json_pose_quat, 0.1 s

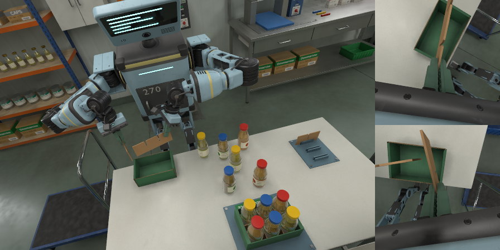R 387 -212 260, 16 8 -98, 36 -93 -2, 2. L 385 -16 245, 13 -41 -90, -96 -29 0, 2. Base. Camera 1046 67 878, -73 2 -68, 17 97 -15
{"right": {"position": [0.387, -0.212, 0.260], "rotation": [0.024, -0.979, -0.181, -0.084], "gripper": 0.002}, "left": {"position": [0.385, -0.016, 0.245], "rotation": [0.130, 0.784, -0.581, 0.177], "gripper": 0.002}, "base": [0.000, 0.000, 0.000]}

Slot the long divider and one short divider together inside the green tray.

{"right": {"position": [0.388, -0.211, 0.260], "gripper": 0.000}, "left": {"position": [0.386, -0.015, 0.245], "gripper": 0.000}, "base": [0.001, -0.011, 0.000]}
